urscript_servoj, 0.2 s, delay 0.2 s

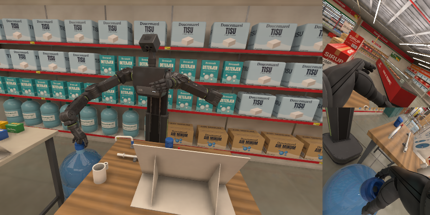R joints 58 39 -75 55 96 -71 -94, 546 -293 20, 6 -25 -97, -19 95 -26, 75, tips 13 -4 105, 20 83 105, 5 83 106, -8 35 55, -18 33 49. L joints 16 70 -6 144 29 -43 130, 474 183 450, 51 -84 -17, -86 -49 -13, 81, tips 13 10 103, 18 -89 104, 3 -89 105, -11 -90 102, -24 -88 86. Torso joints 784. Base. Camera 1191 487 574, -90 -31 -30, -34 94 5
servoj([1.0169, 0.6875, -1.3041, 0.9662, 1.6744, -1.2404, -1.6393]) # right
rq_move(19) # right
set_thumb([0.013, -0.004, 0.105]) # right
set_index([0.020, 0.083, 0.105]) # right
set_middle([0.005, 0.083, 0.106]) # right
set_ring([-0.008, 0.035, 0.055]) # right
set_little([-0.018, 0.033, 0.049]) # right
servoj([0.2808, 1.2183, -0.0964, 2.5153, 0.5143, -0.7493, 2.2657]) # left
rq_move(0) # left
set_thumb([0.013, 0.010, 0.103]) # left
set_index([0.018, -0.089, 0.104]) # left
set_middle([0.003, -0.089, 0.105]) # left
set_ring([-0.011, -0.090, 0.102]) # left
set_little([-0.024, -0.088, 0.086]) # left
set_torso([0.784])
set_base([0.000, 0.000, 0.0000])

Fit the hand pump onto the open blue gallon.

servoj([1.1599, 0.5915, -1.5663, 0.8155, 1.8249, -1.3615, -2.1283]) # right
rq_move(18) # right
set_thumb([0.013, -0.005, 0.105]) # right
set_middle([0.005, 0.084, 0.106]) # right
set_ring([-0.008, 0.034, 0.056]) # right
set_little([-0.018, 0.033, 0.050]) # right
servoj([0.2845, 1.2198, -0.0967, 2.5157, 0.5176, -0.7497, 2.2658]) # left
set_base([0.000, 0.000, 0.0001])
